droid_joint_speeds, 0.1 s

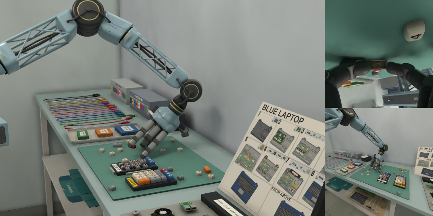R joints 1 60 -32 80 30 90 97, 651 -182 17, -54 35 -77, -69 -70 17, 27, tips 0 -27 158, 30 111 167, 0 23 161, -30 110 168. Torso joints 437. Camera -205 -1581 561, 54 81 -24, 83 -56 -1

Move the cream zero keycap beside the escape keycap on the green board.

[0.00, 0.00, 0.00, 0.00, 0.00, 0.00, 0.00, 0.92, 0.000, 0.000, 0.000, 0.000, 0.000, 0.000, 0.000, 0.000, 0.000, 0.000, 0.000, 0.000, 0.000]
